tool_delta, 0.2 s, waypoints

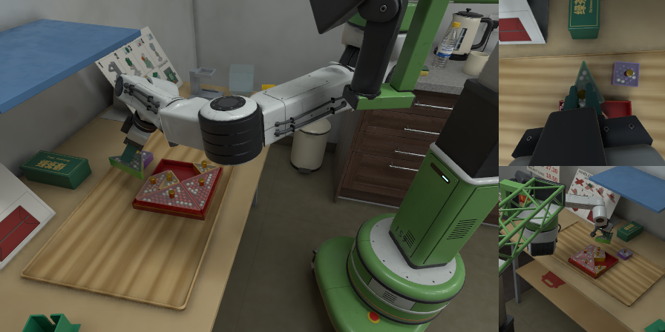R -324 531 687, -53 85 1, 3 0 100, 17. Base. Camera 667, 2 63 78, 100 -4 0

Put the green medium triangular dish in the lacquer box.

R491512494510500484483 B500500500
